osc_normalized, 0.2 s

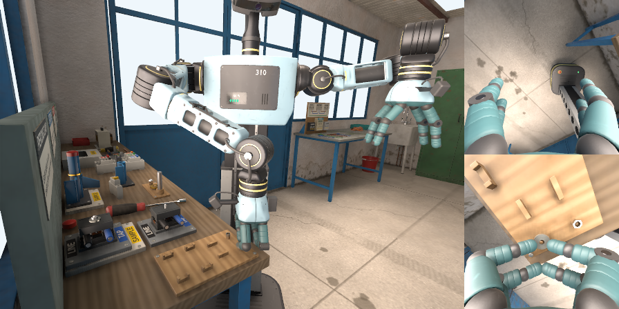R 465 12 9, 0 -1 -100, -99 -16 0, 11, tips 19 -13 109, 19 14 109, -19 7 108, -19 -6 108. L 365 361 253, 0 0 -100, 0 -100 0, 112, tips 19 66 131, 19 -66 131, -19 -66 131, -19 66 131. Base. Camera 922 -12 327, -97 -4 -22, -5 100 3

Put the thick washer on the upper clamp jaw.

[0.001, 0.000, 0.034, 0.000, 0.000, 0.000, 1.00, 0.000, 0.000, 0.000, 0.000, -0.007, -0.003, 0.000, -0.007, -0.002, 0.000, 0.000, 0.000, 0.000, 0.000, 0.000, 0.000, 0.000, 0.000, -1.00, 0.000, 0.000, 0.000, 0.000, 0.000, 0.000, 0.000, 0.000, 0.000, 0.000, 0.000, 0.000, 0.000, 0.000, 0.000]
